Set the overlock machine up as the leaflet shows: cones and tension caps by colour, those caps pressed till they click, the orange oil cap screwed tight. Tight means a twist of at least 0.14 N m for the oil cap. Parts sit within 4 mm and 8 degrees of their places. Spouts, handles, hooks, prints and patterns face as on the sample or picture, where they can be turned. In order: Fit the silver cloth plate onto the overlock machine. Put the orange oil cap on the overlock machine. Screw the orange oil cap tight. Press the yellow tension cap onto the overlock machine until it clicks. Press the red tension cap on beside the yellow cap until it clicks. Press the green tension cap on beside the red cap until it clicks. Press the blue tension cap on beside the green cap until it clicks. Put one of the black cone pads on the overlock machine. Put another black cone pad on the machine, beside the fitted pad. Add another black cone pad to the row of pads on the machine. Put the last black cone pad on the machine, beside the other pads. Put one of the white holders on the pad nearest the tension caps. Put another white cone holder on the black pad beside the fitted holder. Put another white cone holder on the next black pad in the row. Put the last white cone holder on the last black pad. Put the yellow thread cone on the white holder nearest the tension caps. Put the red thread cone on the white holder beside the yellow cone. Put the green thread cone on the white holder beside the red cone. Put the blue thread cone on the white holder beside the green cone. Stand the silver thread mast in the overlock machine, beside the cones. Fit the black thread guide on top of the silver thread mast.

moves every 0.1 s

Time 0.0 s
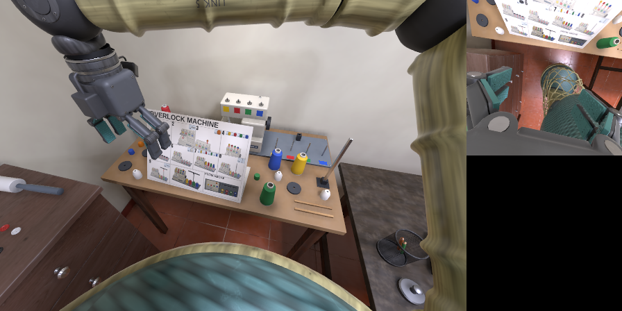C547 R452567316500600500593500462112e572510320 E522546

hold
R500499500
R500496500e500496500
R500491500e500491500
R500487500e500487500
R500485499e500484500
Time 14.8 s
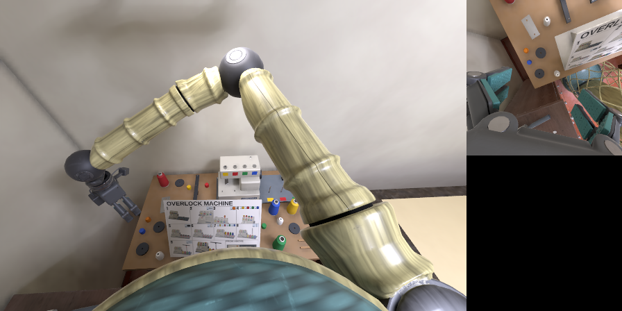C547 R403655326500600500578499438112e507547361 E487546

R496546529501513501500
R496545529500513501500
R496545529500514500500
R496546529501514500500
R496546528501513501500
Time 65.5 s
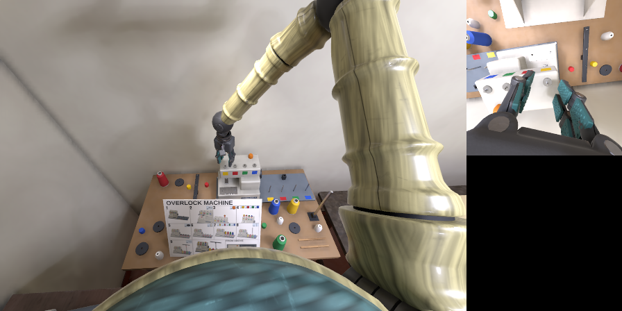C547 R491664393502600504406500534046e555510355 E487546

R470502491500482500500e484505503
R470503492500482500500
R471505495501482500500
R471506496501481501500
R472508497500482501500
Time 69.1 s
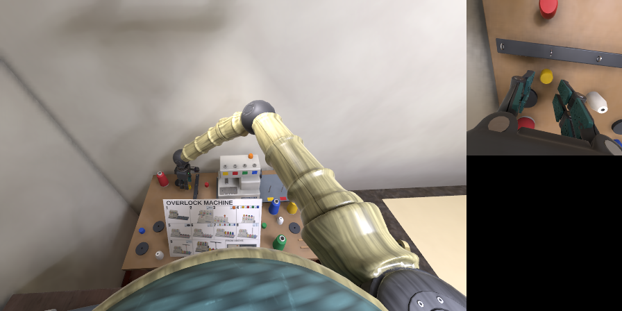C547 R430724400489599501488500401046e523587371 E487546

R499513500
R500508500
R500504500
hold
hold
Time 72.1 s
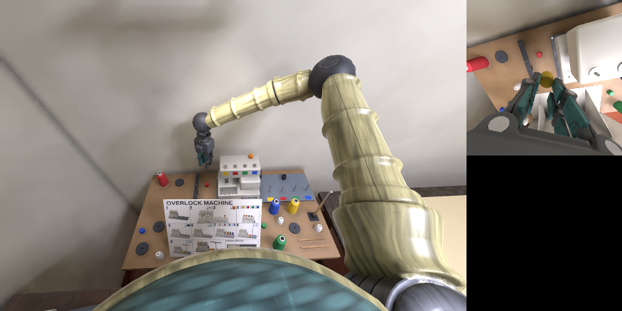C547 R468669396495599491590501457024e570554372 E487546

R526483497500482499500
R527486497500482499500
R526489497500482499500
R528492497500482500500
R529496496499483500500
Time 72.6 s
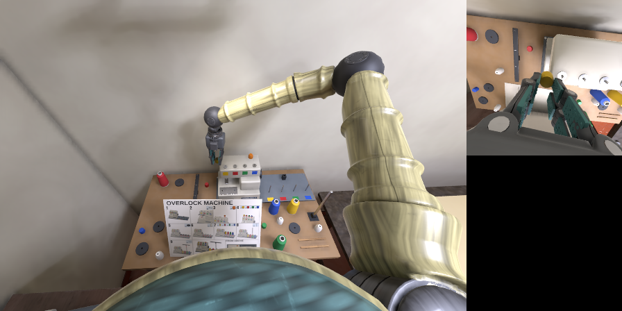C547 R483663394498599490600501491024e585551368 E487546

R527499497499485499500
R520505498500489499500
R512510499500494500500
R505509499500497500500
R501505499
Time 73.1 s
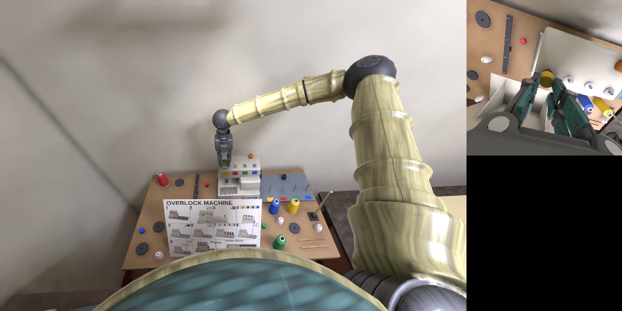C547 R491666393500599489600500506024e592553366 E487546

R500502499
hold
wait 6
R500503500
R500507500
R500508500
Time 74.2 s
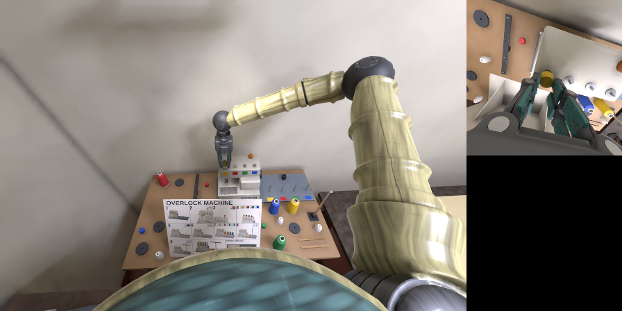C547 R491668393500599489600500505024e592554367 E487546

R500508500
R499508500
R499509500
R500510500
R499512500
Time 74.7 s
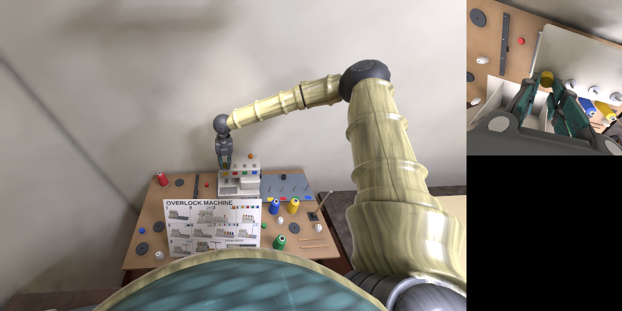C547 R491672394500599490600500505024e591556368 E487546

R499514500
R499515500
hold
hold
R500510500
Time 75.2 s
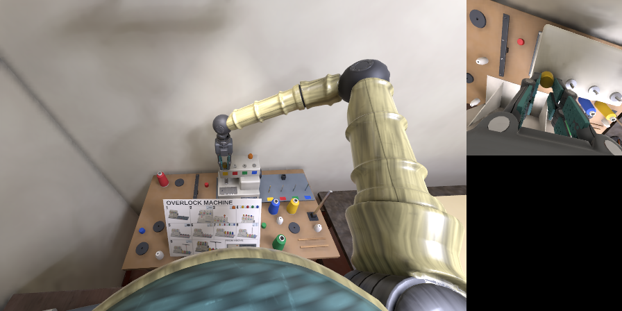C547 R491672394501600491600500505024e591556369 E487546

R500505500
R499501500
R499499500
R499498500
hold
R500498500
hold
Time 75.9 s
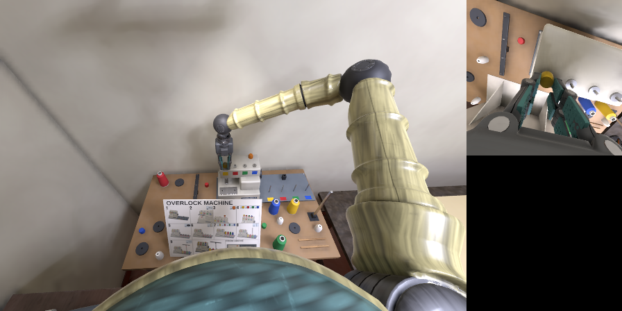C547 R491671393500599489600500506024e592556367 E487546

R500498500500500500510
hold
hold
R499500499
R499499500
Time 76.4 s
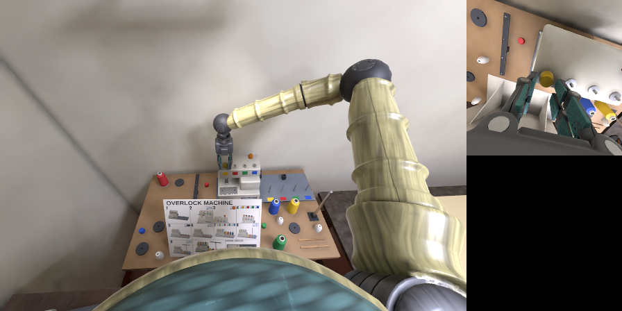C547 R491671393500599490600500506034e592555367 E487546

R499492500
R497484500500500500505
R488483503501500500500
R477487507501500500511
R465497512501500499500
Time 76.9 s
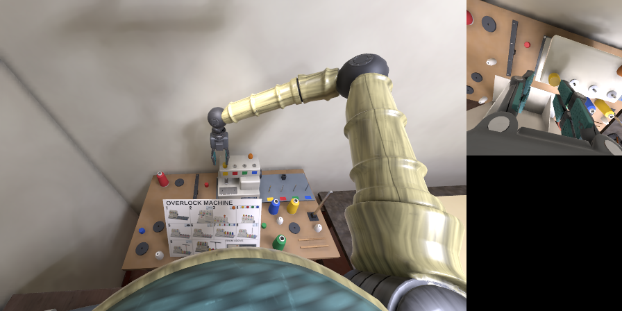C547 R484664396500600491600500505047e588552368 E487546

R458508515502500499500
R459522514503500500500
R467533511503500501500
R476543508503500501500
R483548506
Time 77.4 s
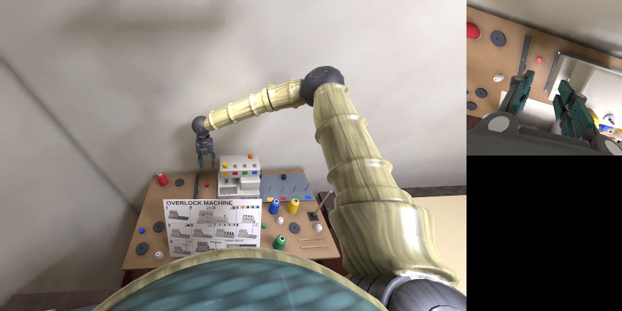C547 R466681402501600494600500506047e567562373 E487546

R486551505503500501500
R489551504
R491551503503500500500
R492550504
R491548503503500501500
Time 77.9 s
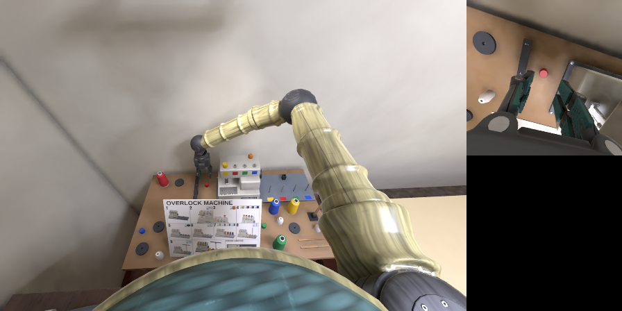C547 R460708404501600498600500506047e555579375 E487546

R492543503
R495533502
R499523500
R500513500501500500500
R500506500
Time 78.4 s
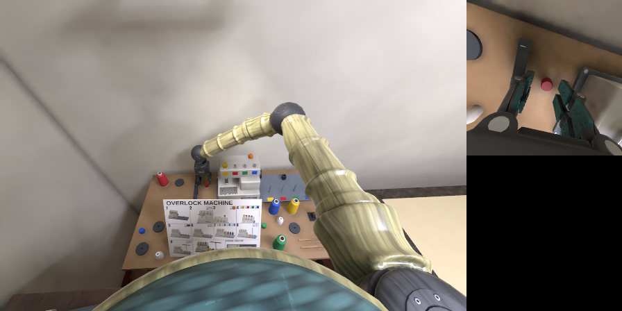C547 R458722405500600499600500506047e549591375 E487546

hold
R500500500
hold
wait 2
R503506498
R506512497
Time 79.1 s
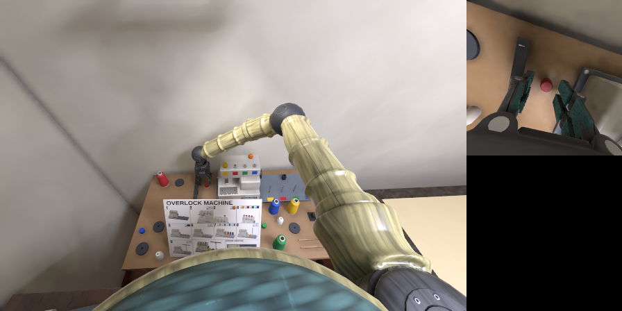C547 R459724404500600500600500506047e549591375 E487546

R506517497
R503517499
R500513499
R499506500
hold
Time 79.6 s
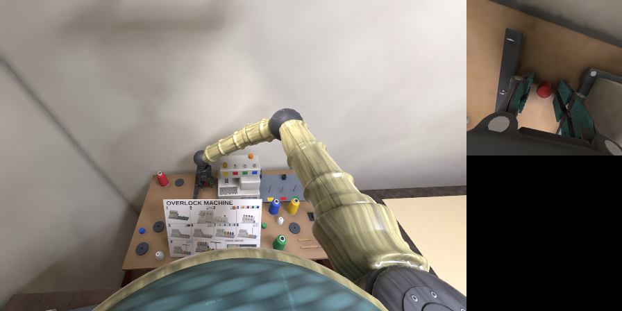C547 R460730404500600500600500506047e548596374 E487546

hold
R500500500500501500465
hold
hold
hold
hold
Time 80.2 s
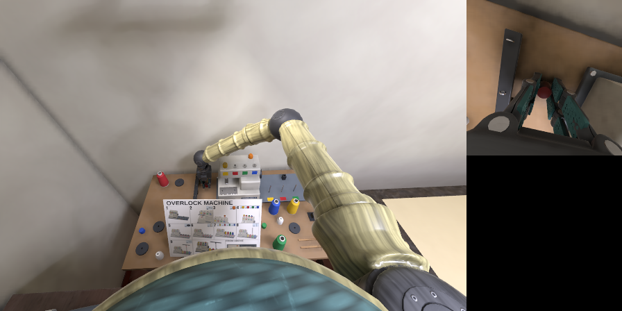C547 R460730404500600500600500505022e548596374 E487546

hold
R500498499
R500490499
R501480500
R503468499
R506459498
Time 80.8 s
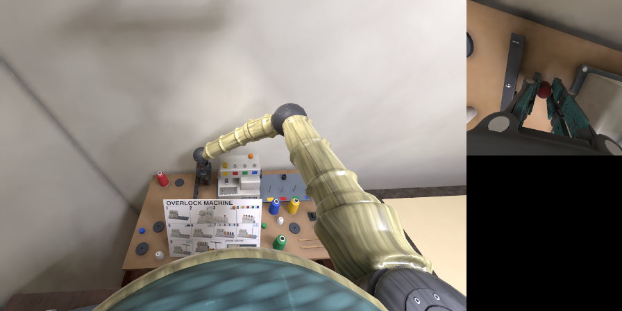C547 R461722404500600500600500505022e551590375 E487546

R507452498
R509449498e517462500
R509448498
R509448499
R510448498
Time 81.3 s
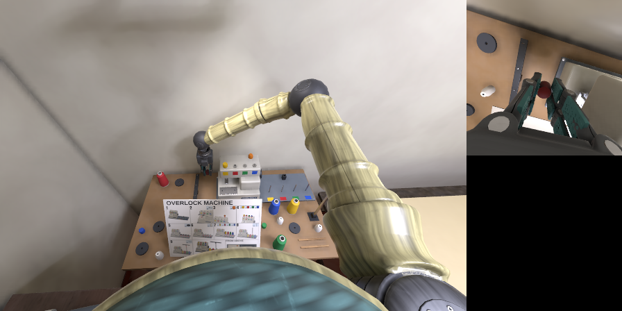C547 R466694403500600500600500505022e562569375 E487546

R512448498
R514449497
R519452497
R528458496
R537467494
